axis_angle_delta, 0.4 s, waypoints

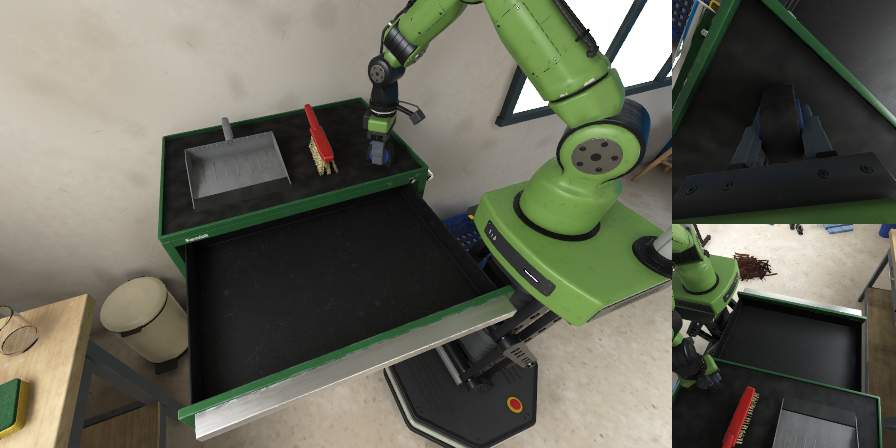R 217 -372 986, 0 0 -100, 66 75 0, 37. Camera 558 273 1477, -21 -66 -72, -94 34 -4

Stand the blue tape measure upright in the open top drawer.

position: 0.0 0.1 0.2; rotation: 0.73 0.68 -0.07 0.1; gripper: 0.0
